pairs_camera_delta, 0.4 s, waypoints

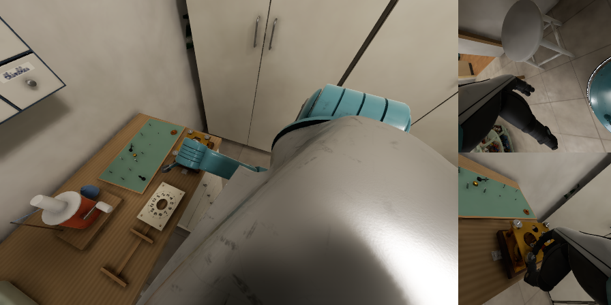R -136 29 621, 0 56 83, -22 -81 54, 8, tips 16 31 107, 22 61 108, 6 45 63. L -203 670 455, 58 65 48, 81 -52 -27, 96, tips 15 12 123, 21 -106 124, 4 -106 125. Base. Camera 1362, 0 -56 -83

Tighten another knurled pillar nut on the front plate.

R: position x=-1 y=+0 z=+0 rotation rx=-0.2 ry=+0.0 rz=-0.1 grip=-8 thumb thumb_x=+8 thumb_y=+20 thumb_z=-12 index index_x=-1 index_y=-17 index_z=-11 middle middle_x=+0 middle_y=-1 middle_z=+0 | L: position x=-1 y=+0 z=+0 rotation rx=+0.0 ry=+0.1 rz=-0.1 | base forward=+0 left=+0 turn_left=+0.0
